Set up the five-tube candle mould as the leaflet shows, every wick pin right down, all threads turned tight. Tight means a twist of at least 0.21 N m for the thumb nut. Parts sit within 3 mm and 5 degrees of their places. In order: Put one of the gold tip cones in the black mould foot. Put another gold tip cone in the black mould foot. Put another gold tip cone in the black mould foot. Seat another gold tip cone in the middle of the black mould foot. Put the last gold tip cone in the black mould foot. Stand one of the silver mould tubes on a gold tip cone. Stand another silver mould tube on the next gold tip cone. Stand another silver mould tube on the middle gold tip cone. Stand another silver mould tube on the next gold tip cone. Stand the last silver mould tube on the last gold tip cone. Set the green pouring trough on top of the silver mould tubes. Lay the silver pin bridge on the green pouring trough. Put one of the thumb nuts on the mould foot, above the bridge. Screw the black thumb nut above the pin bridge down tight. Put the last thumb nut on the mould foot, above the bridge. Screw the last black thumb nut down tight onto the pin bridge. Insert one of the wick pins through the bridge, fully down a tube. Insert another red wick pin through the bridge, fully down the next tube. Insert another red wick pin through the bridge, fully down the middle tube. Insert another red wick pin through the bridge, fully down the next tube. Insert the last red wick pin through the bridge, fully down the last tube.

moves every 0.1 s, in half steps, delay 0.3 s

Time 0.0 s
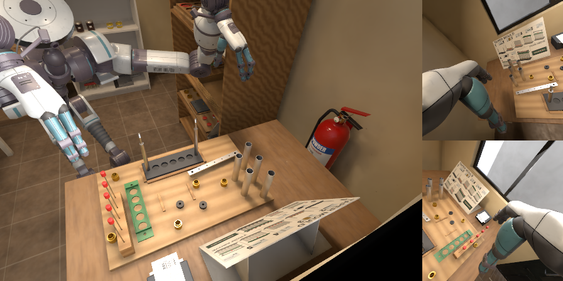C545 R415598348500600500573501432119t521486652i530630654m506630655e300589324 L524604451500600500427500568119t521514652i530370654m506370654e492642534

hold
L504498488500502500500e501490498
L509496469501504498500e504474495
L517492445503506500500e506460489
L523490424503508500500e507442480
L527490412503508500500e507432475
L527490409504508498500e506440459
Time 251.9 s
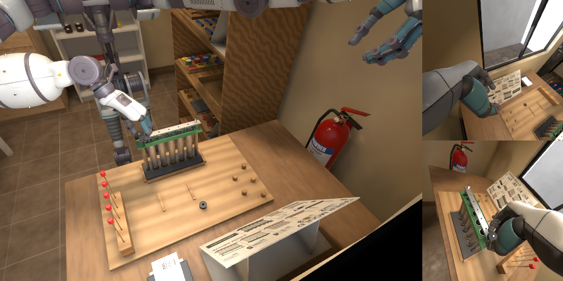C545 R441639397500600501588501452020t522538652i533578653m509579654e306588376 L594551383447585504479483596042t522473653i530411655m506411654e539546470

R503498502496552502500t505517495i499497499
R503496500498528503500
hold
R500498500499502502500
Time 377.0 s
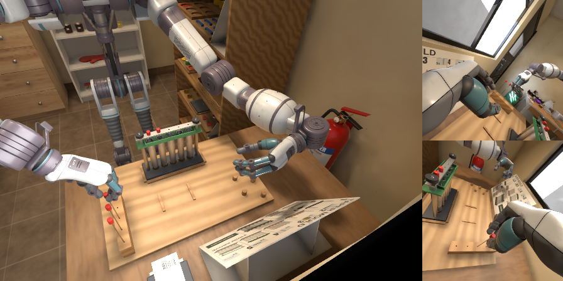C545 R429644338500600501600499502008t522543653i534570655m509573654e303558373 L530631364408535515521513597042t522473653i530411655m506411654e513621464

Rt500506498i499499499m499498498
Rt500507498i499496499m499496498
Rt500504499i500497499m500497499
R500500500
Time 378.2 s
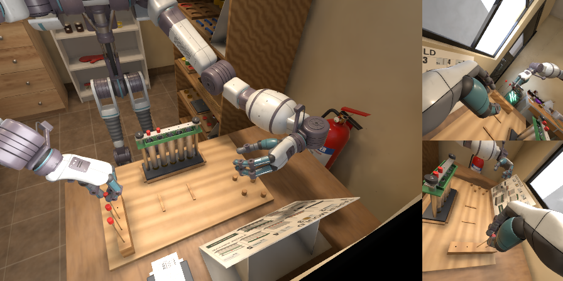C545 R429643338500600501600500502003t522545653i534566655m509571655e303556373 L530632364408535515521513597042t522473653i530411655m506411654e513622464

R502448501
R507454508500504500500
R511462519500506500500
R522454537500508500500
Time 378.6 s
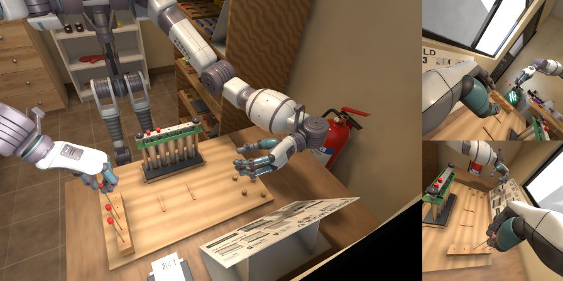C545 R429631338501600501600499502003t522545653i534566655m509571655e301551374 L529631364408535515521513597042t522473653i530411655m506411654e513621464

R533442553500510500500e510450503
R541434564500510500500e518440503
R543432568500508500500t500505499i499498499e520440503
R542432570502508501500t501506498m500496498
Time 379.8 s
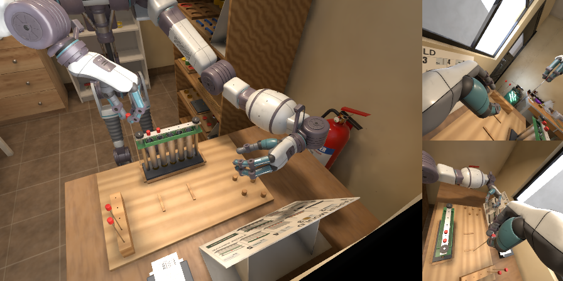C545 R449594370500600501599500484003t522545653i534566655m509571654e311521377 L529631364408535515521513597042t522473653i530411655m506411654e513621464

R540486599500512500500e557452511
R539490598500512500500e561456512
R537492589501512498500e563460513
R529496568501512498500
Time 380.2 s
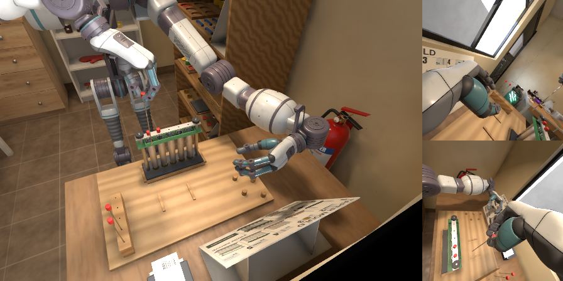C545 R457588387500600501597501475003t522545653i534566655m509570655e320510379 L529631364408535515521513597042t522473653i530411655m506411654e513621464

R516506545500510500500
R509504522500506500500
hold
Rt500505499i500499500
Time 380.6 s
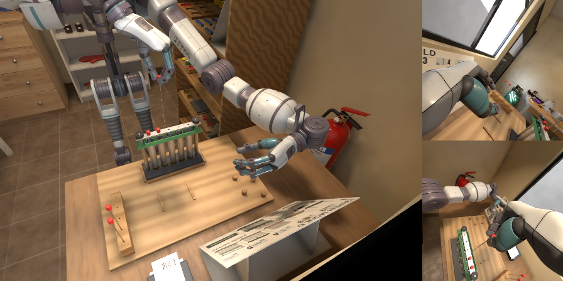C545 R464587405500600501594501466003t522545653i534566655m509570655e333502381 L530631364408535515521513597042t522473653i530411655m506411654e513621464

Rm499497499
R500500500
R500508500501500498500
R499516502501500496500t500504499
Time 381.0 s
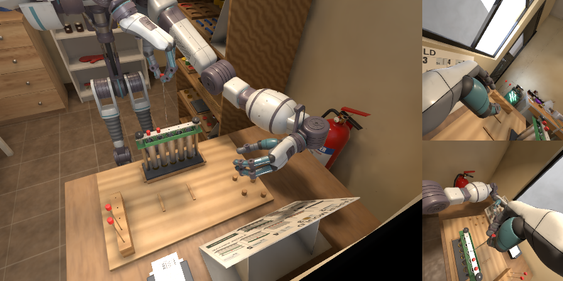C545 R465588408500600501593501464003t522545653i534566655m509570655e336501382 L529632364408535515521513597042t522473653i530411655m506411654e513621464

R497518500501500496500
R498514499
R500508500
hold
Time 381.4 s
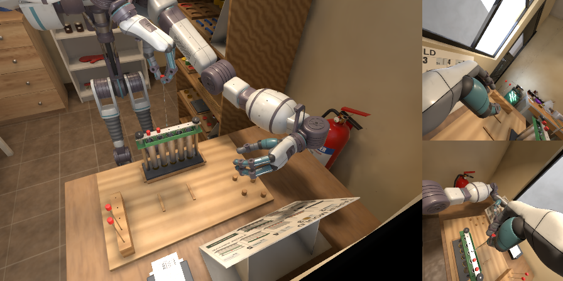C545 R465589408501600501593500464003t522545653i534566655m509571655e335503381 L530632364408535515521513597042t522473653i530411655m506411654e513621464

hold
R500500500
hold
R501502498
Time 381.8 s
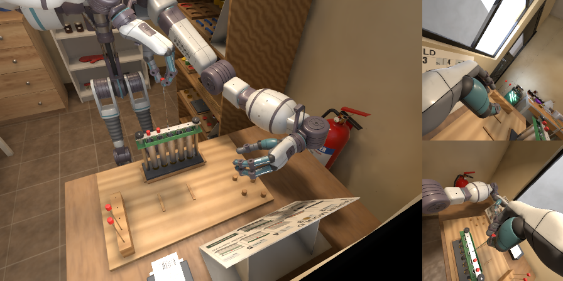C545 R465591408502600502593499464003t522545653i534566655m509571655e335504380 L529631364408535515521513597042t522473653i530411655m506411654e513621464

R504502498
R506502499
hold
R500500500
hold
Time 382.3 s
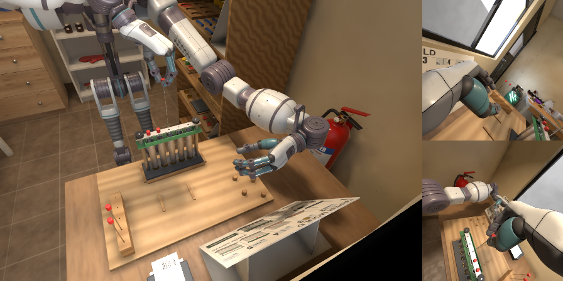C545 R465591408502600502593499464003t522545653i534566655m509571655e336504380 L529631364408535515521513597042t522473653i530411655m506411654e513621464

hold
hold
R500504500
R500508500
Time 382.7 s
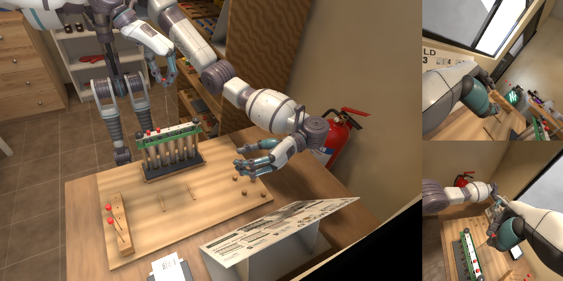C545 R466591408502600502593499464003t522545653i534566655m509571655e336505380 L530631364408535515521513597042t522473653i530411655m506411654e513621464

R500510500t499504499i499498499
R500508500
hold
hold
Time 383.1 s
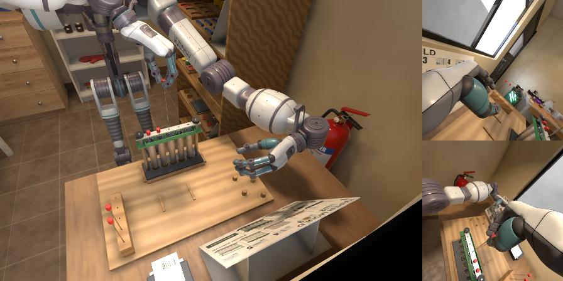C545 R466592408502600502593499464003t522545653i534566655m509571655e336505380 L530631364408535515521513597042t522473653i530411655m506411654e513621464

hold
hold
hold
hold
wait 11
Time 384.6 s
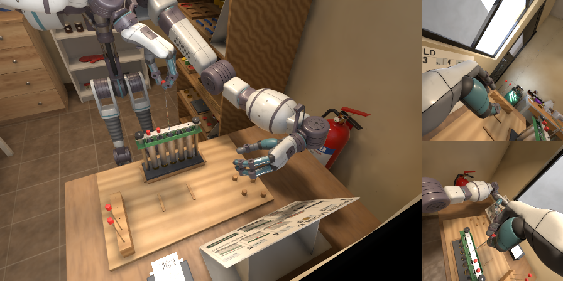C545 R466593408502600502593499464003t521545653i533566655m509571655e336506379 L530631364408535515521513597042t522473653i530411655m506411654e513621464

hold
hold
hold
hold
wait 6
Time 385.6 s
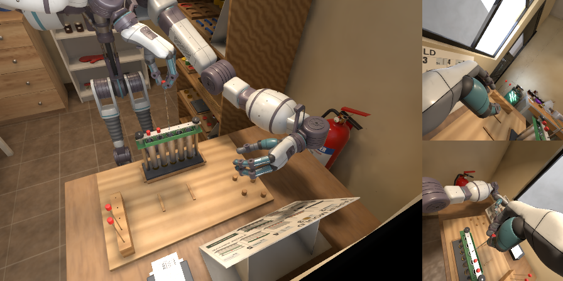C545 R466593408502600502593499464003t521545653i533566655m509571655e336506379 L530631364408535515521513597042t522473653i530411655m506411654e513621464

hold
hold
hold
hold
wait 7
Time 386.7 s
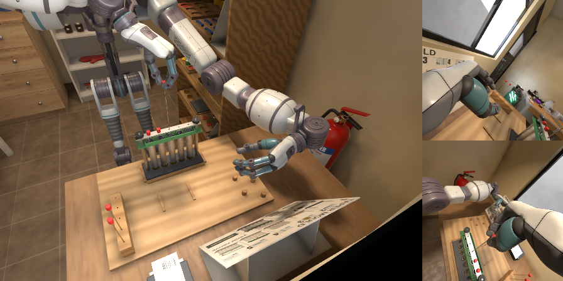C545 R466593408502600502593499464003t521545653i533566655m509571655e336506379 L530631364408535515521513597042t522473653i530411655m506411654e513621464

hold
hold
hold
hold
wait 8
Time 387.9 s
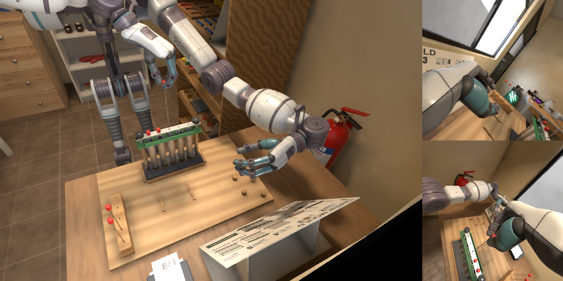C545 R466593408502600502593499464003t521545653i533566655m509571655e336506379 L530631364408535515521513597042t522473653i530411655m506411654e513621464

hold
hold
hold
hold
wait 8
